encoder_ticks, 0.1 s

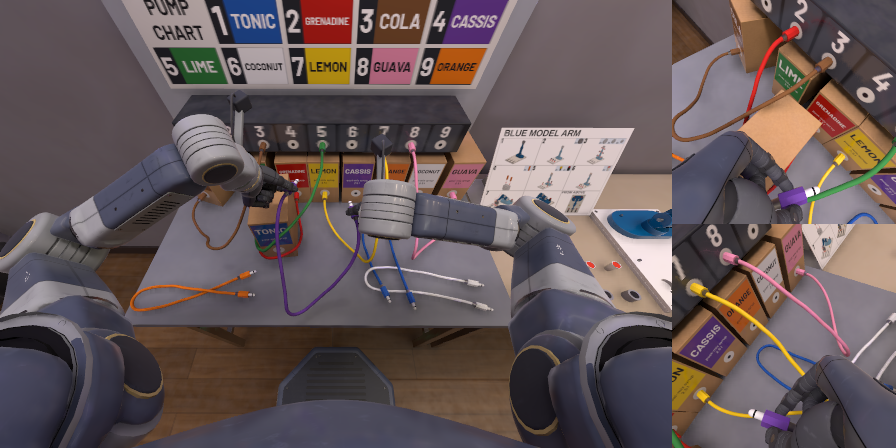R joints 24 70 -78 123 43 -114 173, 426 -45 1030, 46 55 -70, 30 -84 -46, 4, tips 16 33 125, 16 59 126, 7 45 63, -10 43 55, -22 42 50. L joints 45 75 -70 118 60 -98 145, 471 111 1062, 31 -65 -69, -39 -75 53, 5, tips 16 -31 124, 16 -58 125, 7 -45 63, -10 -43 56, -22 -42 51. Torso joints 597. Base. Head 0 55. Camera 105 0 1448, 57 0 -82, 0 -100 0
2318,2841,1161,3451,2534,754,4014,4,16,33,125,16,59,126,7,45,63,-10,43,55,-22,42,50,2556,2905,1248,3389,2729,932,3699,5,16,-31,124,16,-58,125,7,-45,63,-10,-43,56,-22,-42,51,597,0,0,2048,2048,2674

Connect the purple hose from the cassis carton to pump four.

2285,2751,1150,3357,2411,769,4015,0,20,67,109,22,26,109,7,45,63,-10,43,55,-21,41,51,2506,2907,1244,3279,2697,936,3758,0,17,-50,118,19,-42,119,7,-45,62,-10,-43,56,-22,-42,51,597,0,0,2048,2049,2673
